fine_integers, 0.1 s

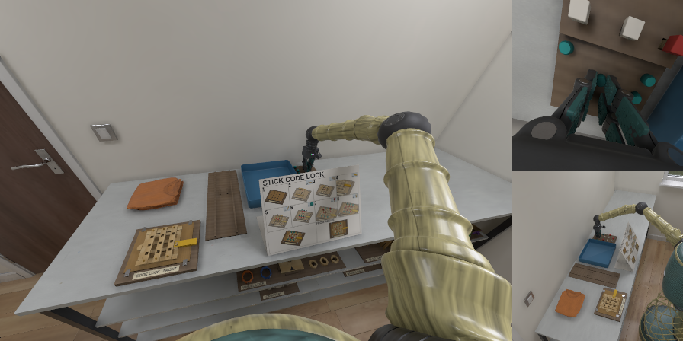R 900 -571 867, 0 -1 -100, 8 100 -1, 14. Base. Camera 135 -24 1500, 77 -21 -60, -27 -96 0
89957,-57055,86721,-1281,-31369,126,1436,0,0,0

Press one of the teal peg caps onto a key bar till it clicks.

89953,-56918,88523,-1278,-31375,136,45,0,1,0
